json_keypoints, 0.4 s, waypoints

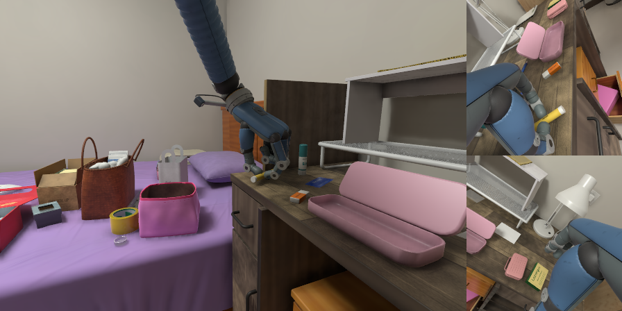R 598 66 1029, 0 0 -100, 100 0 0, 154, tips 26 -17 196, 37 167 199, 7 168 200, -22 168 194. L 716 685 762, 9 5 -99, -49 87 0, 0, tips 30 -55 176, 33 -91 178, 11 -69 112, -18 -65 99. Camera 403 134 941, 36 92 -18, 93 -36 -1
{"right": {"points": [597.9, 66.1, 1149.0, 510.8, 65.8, 1029.2, 684.4, 65.8, 1028.7], "thumb": [26.3, -17.3, 196.4], "index": [37.1, 167.0, 198.5], "middle": [7.0, 167.8, 199.6], "ring": [-22.1, 168.4, 193.7]}, "left": {"points": [704.2, 678.5, 881.6, 710.6, 693.5, 762.3, 720.4, 676.1, 762.3], "thumb": [29.6, -55.4, 175.9], "index": [33.1, -90.8, 178.1], "middle": [10.8, -69.4, 112.0], "ring": [-18.3, -64.8, 99.2]}}

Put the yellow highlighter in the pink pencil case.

{"right": {"points": [597.4, 65.2, 1149.5, 510.3, 64.9, 1029.7, 683.9, 64.9, 1029.3]}, "left": {"points": [707.1, 644.4, 970.7, 709.6, 655.5, 850.8, 721.8, 639.8, 851.2], "thumb": [30.2, -58.6, 174.9], "index": [33.9, -88.3, 177.3], "middle": [10.9, -69.2, 105.4], "ring": [-18.3, -66.0, 93.5]}}
